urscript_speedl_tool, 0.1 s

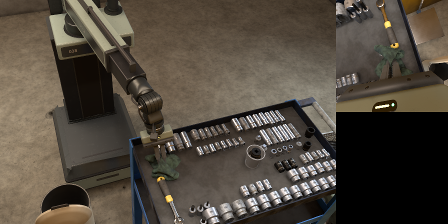R 40 1136 755, 19 94 -29, -96 11 -27, 6. Camera 2063, 4 75 66, 100 -5 0

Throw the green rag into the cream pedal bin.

speedl(in_tool([0.037, -0.012, -0.089, -0.02, -0.05, 0.00]), a=5)
rq_move(242)
